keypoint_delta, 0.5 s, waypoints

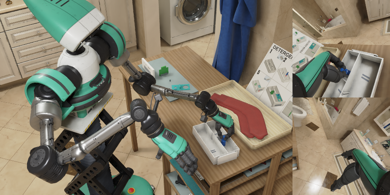R 38 807 685, 0 100 0, 92 0 -40, 96, tips 15 -12 123, 21 106 124, 4 106 125, -13 107 122, -28 104 102. L 289 1135 1098, 2 100 -3, -96 3 26, 3, tips 16 -36 124, 23 -53 126, 7 -55 125, -10 -43 56, -22 -41 51. Base. Camera 1196, -4 62 78, 100 7 0

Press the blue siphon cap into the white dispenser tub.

R499499501502501499502500499 L500494500504500499496500501t502483494i498510496m499508496r500500500l500500500 B500500499
